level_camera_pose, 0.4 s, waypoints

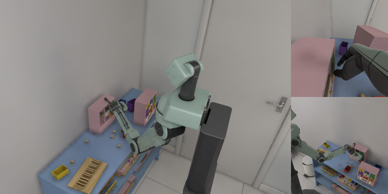R -133 1264 1599, -37 85 37, 67 -3 74, 6, tips 20 38 149, 21 74 151, 8 52 90, -14 48 80. Base. Camera 1375, 4 57 82, 100 -8 0
R467816650463585537567497574006t500500500i500500500m500500500r500500500 B500500500

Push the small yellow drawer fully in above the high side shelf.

R469816639470589534563491577029t500484500i498517499
